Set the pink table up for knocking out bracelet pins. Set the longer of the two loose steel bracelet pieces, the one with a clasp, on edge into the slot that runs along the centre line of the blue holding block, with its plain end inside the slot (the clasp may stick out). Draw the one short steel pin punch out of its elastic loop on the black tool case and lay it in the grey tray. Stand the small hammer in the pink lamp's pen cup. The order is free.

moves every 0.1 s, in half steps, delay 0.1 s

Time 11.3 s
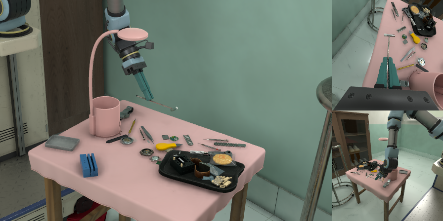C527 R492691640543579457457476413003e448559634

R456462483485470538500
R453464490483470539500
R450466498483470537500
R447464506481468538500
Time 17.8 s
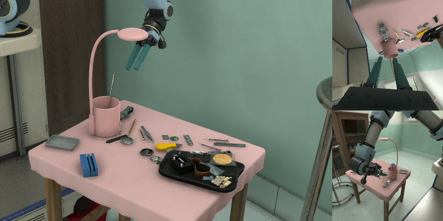C527 R477670654464563431568468434030e456561661

R524516531517530456500
R521518525517528456500
R522522518518526456500e475474476
R525522510518524456500
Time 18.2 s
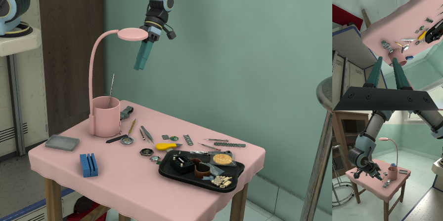C527 R482673661473580447539459418030e452555659

R529520506516522455500
R533518504515522453500
R536516500512522452500
R542514495510524451503
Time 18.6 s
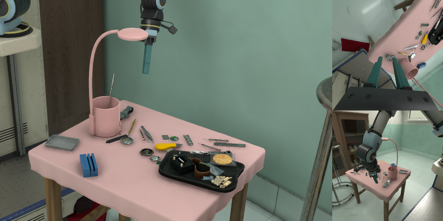C527 R489678663495592460509461409030e446550656

R549510492507522450500
R555508485507520450500
R563508469508518452500
R573510454509514454500e512512503
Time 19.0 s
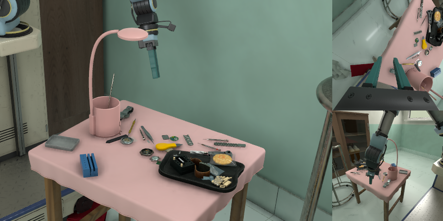C527 R501681660527590464478470407033e444547663

R575510439510506462500
R575512426510500471500
R573512418511494481500
R569512413511490490500
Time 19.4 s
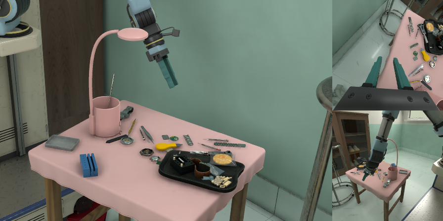C527 R515684648546583468469482407033e447551657

R562514412510488497500
R559516411510486502500
R556518409511486508500
R553520408510486511500
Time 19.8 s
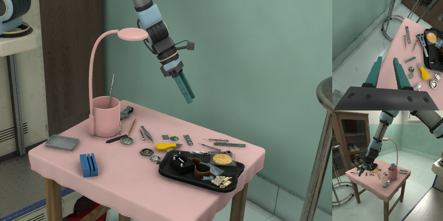C527 R529688630550584479476490403033e450557643

R554520414509486514500e557562553
R551522413508486516500e559582534
R544526416509488518500
R536532423509490518500
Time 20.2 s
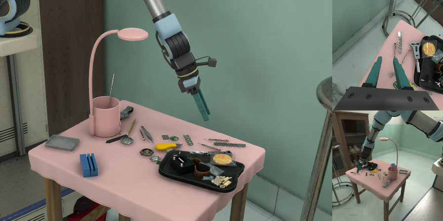C527 R540692610542590490487495401033e461571651

R526534443508494516500
R517532465505498511500
R507518483503500505500
R502504495
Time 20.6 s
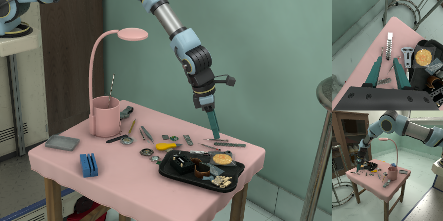C527 R546700597531595497493500400033e468589645

hold
hold
R498500501499500498479
R496504500
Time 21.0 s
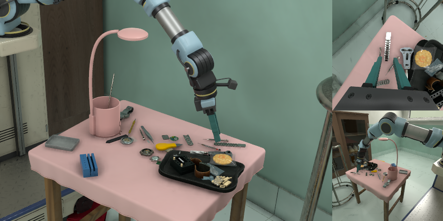C527 R546701596530595498493500400031e468591645

R496506500500498500500
R496508500
R496508500
R494508501
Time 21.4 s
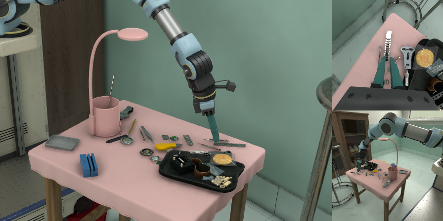C527 R546703596530595498493500400012e468591644

R494508501
R494510501
R496510500
R497510499
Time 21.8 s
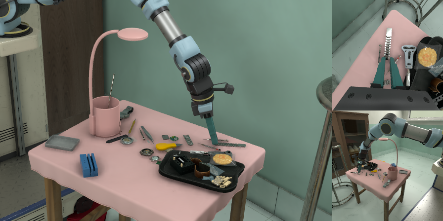C527 R545705597530595498494500400012e468592644

R497508499
R498508501
R500510500
R500498500
